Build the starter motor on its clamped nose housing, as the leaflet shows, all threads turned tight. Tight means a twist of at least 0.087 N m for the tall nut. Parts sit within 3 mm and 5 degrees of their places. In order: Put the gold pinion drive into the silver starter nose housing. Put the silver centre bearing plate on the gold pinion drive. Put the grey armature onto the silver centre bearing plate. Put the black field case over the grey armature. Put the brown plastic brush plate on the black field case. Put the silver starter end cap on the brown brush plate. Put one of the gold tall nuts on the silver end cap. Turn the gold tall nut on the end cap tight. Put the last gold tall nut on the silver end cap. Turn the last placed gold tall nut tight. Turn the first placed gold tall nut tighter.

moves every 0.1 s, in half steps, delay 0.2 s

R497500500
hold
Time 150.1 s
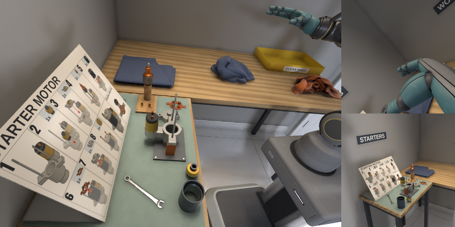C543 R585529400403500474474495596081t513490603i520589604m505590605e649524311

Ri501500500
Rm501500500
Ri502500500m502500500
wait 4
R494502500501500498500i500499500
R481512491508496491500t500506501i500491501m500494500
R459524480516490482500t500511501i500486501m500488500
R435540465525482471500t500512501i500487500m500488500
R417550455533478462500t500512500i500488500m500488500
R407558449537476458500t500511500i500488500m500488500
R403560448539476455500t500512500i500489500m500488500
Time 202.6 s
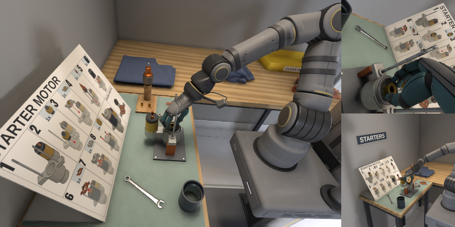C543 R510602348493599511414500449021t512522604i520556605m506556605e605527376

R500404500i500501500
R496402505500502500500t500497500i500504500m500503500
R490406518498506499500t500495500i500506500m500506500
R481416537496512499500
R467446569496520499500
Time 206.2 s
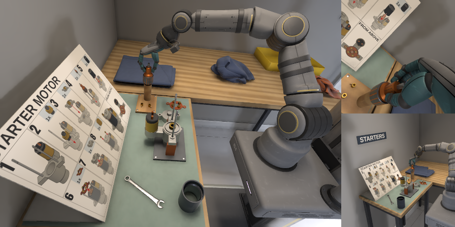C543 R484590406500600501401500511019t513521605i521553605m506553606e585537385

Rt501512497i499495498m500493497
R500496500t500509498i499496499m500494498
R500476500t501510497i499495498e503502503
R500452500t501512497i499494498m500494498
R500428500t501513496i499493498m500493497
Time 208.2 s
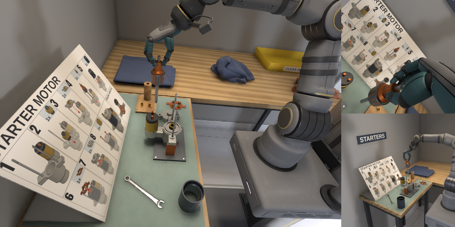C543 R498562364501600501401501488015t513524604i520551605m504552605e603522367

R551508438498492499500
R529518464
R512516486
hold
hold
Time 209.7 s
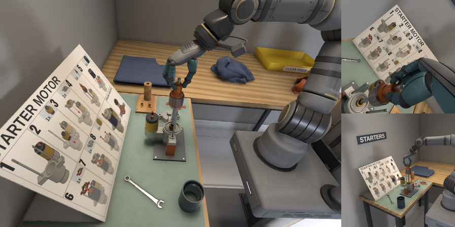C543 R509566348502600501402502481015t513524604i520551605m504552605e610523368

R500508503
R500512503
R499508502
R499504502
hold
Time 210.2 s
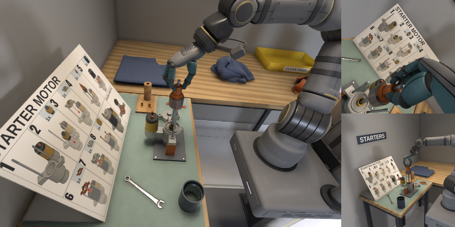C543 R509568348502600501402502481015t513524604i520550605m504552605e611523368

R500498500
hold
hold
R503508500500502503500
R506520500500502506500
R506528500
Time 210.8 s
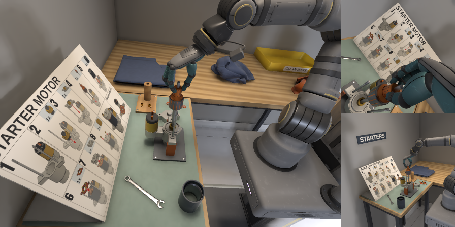C543 R509569348502600501402502481015t513524604i520550605m504552605e611523368

R503532500
R500544500
R500556500
R500556500
R500548500e494494489
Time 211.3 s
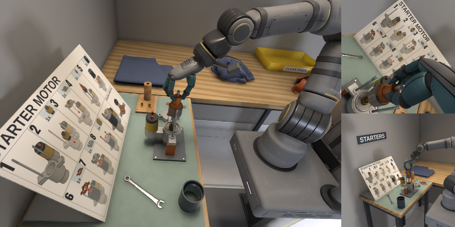C543 R510579348499600502402499482015t513524604i520550605m504552605e612523368

R499534502
R499522502
hold
R500502500
hold
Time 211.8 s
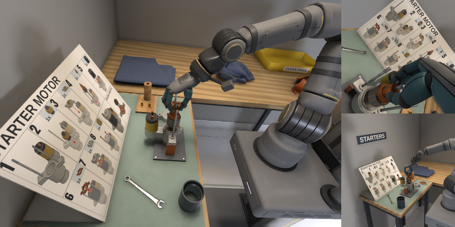C543 R510587348499600502402499482015t513524604i520550605m504552605e611522367

hold
Rt500509498i499497499m500494498
Rt501500500i500500501m500499500
Rt500499500i500501500m500501500
Rt500499500i500501500m500502500
Rt500499500i500502500m500502500
Rt500498500i500503500m500503500
Rt500497500i500503500m500503500
R497498500t500498500i500504500m500503500
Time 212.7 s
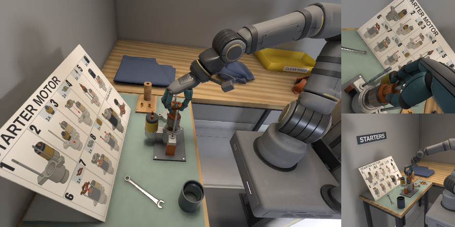C543 R510587348499600502402499482021t513521604i520553605m504556606e611522367

R497496500t500499500
R499478502i500503500m501501500
R500462500t500501500
R499452502
R499456502
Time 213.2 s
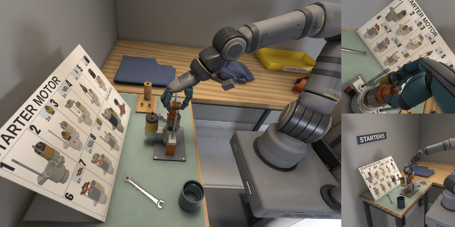C543 R510585348499600502402499482026t512519604i520558605m505558606e611523367

R499472502
hold
hold
hold
B499500500
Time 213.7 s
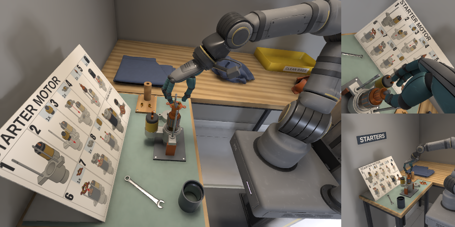C543 R510578348499600502402499482025t513520604i520558605m505559606e612523368

B490500500
B475500500
B461500500
B455500500
R503498500 B458501500
B471501500
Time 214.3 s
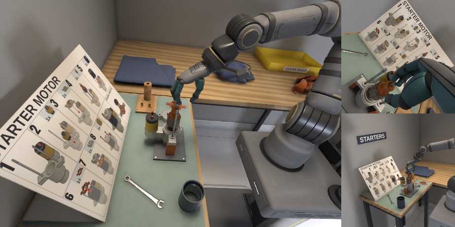C543 R522578348499600502402500482025t513520604i520558605m505559606e627523368

B488500500
hold
hold
hold
hold
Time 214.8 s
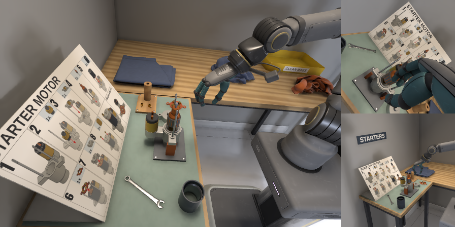C543 R532578348499600502402499482025t513520604i520558605m505559606e634523368

hold
hold
R495512485489500498500t500497500i500503500m500503499
R490524465477500496500t500491500i500509500m500509499
R486542443464502493500t500486500i500514500m500514500
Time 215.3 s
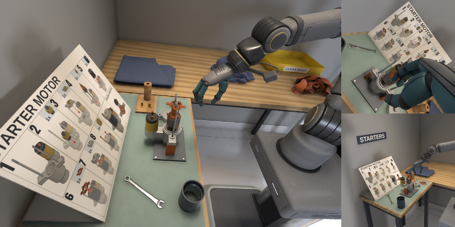C543 R532578348499600501402499482026t513520604i520558605m505559606e634523369

R482554426453502491500t500483500i499517500m500517500
R480562416445502490500t500486500i499513500m500513500
R478566412443500490500
R478566409441500489500
R479568408441502489500
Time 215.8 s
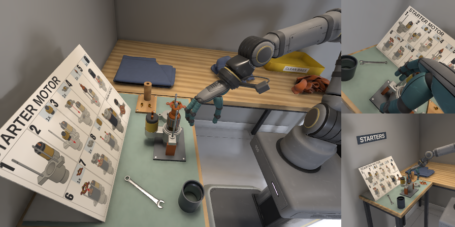C543 R528589332505595469401499483064t512501605i520578606m505578605e622526376

R481566412444502489500
R483562419448502490500
R487550436460502492500
R489536454470502495500
R494520476
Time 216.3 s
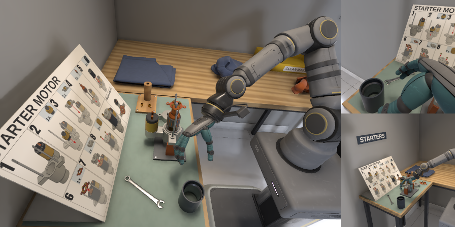C543 R524603311512572431401500484068t512499604i520579605m505580605e603543389

R498508490493500499500
hold
hold
hold
hold
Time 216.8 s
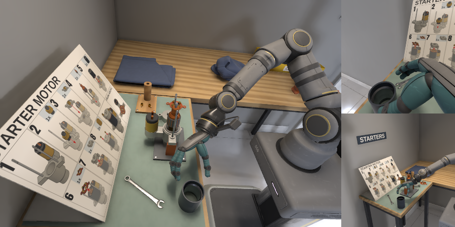C543 R523606306512564424401500484068t512499604i520579605m505580605e600548391

R500512487
R502526476
R505534470
R504532474
R503526479
R503520481t500503500i500498500m500497500
R503514487502500501500t500505500i500496500m500495500
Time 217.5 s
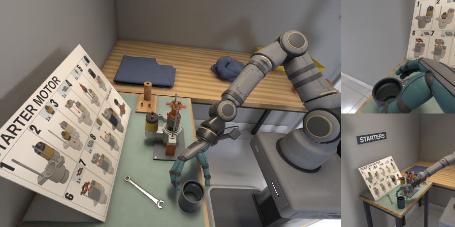C543 R523612302512564424401500484068t512499604i520579605m505580605e596550390

R501508493t500505500i500496500m500495500
Rt500505500i500496500m500495500
Rt500505500i500496500m500495500
Rt500505500i500496500m500495500
Rt500500501i500496500m500501500
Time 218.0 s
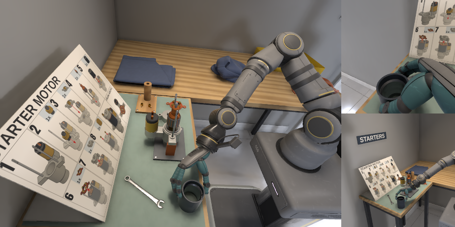C543 R524615299512565425401500484056t513505604i520573605m505573605e593551389

Rt500504500i500499500m500498500
Rt501515499i500495500m500493499
Rt501524497i500490500m500488498
Rt502526496i499488499m500487498
Rt502526496i499487499m500486498
R499496502
R499484502
R499466504500502500500
R497440510
R494418519500504500500
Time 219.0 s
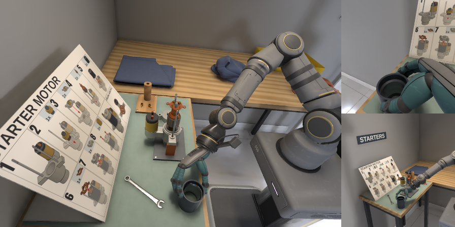C543 R524614299512565425401500484052t512507605i520572605m506572605e593550389

R492398525499506502500
R494384529497508500500
R494378529498508499500
R494376529500508500500
R492376528500508500500
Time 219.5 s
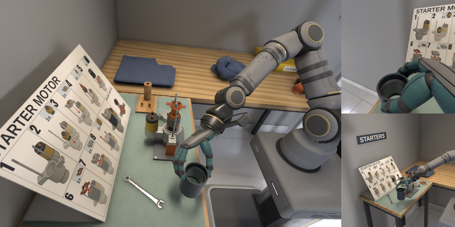C543 R522593304508564424401500489052t511507605i520572605m506572605e607538386

R492376530500508500500t505526496m499486497
R490380536498510499500
R487390549500512500500
R480424575499520502500
R473458598500528500500
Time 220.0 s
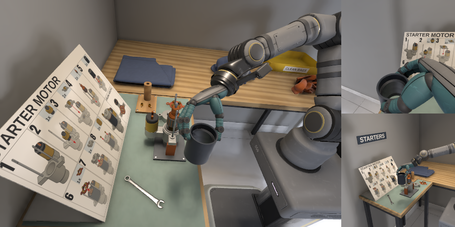C543 R521565311503565424400500496052t513507605i519572605m505572605e618529379

R469488616498532499500
R469500619498534499500
R469514613500532500500
R472522603500530500500
R478524581500524500500
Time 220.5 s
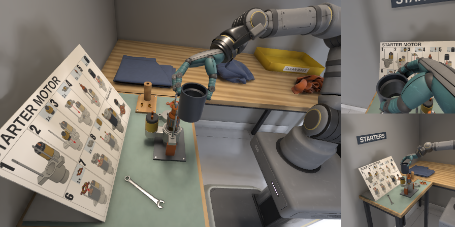C543 R514558334486564425402500519052t513507605i519572605m505572605e625528379

R484518558500516500500
R491510532503508500500t502526495
hold
hold
hold
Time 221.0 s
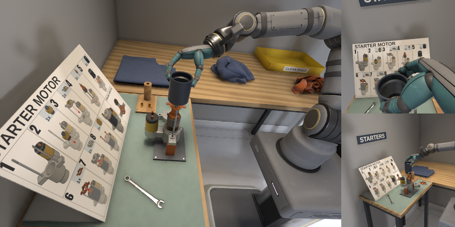C543 R510563349476565428405500532052t513507605i519572605m505572605e625529379

R500518500
R501542498500502503500
R503568500
R502576501
R500572500
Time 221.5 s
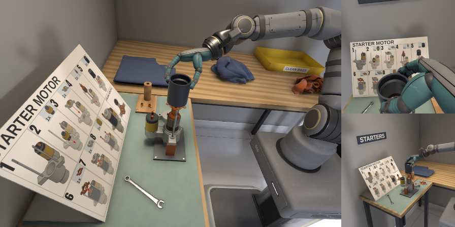C543 R510566349475565428406500533052t513507604i519572605m505572605e625530380

R500560500
R500542500
R502528501
R499522502
R499524502
